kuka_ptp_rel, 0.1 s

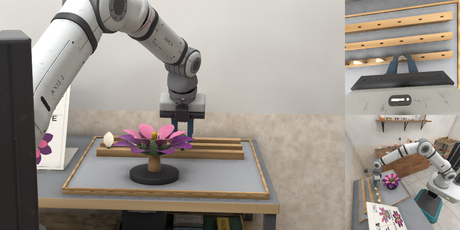R joints 48 45 73 13 43 -33, 570 -521 65, 33 -14 -93, -40 -92 0, 25. Torso joints 411. Camera -757 -1 464, 91 -34 -23, -34 -94 1

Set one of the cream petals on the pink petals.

PTP_REL {A1 -0.28, A2 -1.06, A3 -0.03, A4 -1.70, A5 0.51, A6 4.43}
GRIP(22.1)
